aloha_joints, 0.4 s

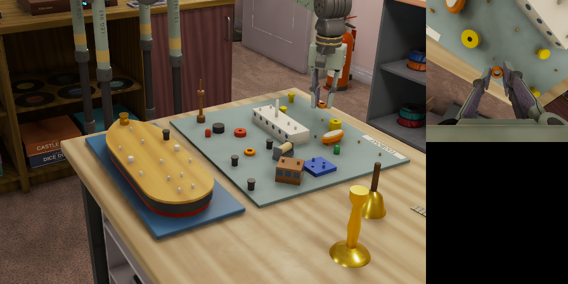R joints -43 98 97 58 79 88 42, 869 162 59, 0 0 -100, -83 -56 0, 24. Torso joints 584. Base. Camera 1794 -745 587, -76 47 -46, 53 85 0
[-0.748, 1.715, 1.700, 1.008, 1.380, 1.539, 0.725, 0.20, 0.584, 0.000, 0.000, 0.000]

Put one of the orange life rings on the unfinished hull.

[-0.744, 1.741, 1.686, 0.997, 1.366, 1.568, 0.730, 0.13, 0.584, 0.000, 0.000, 0.000]
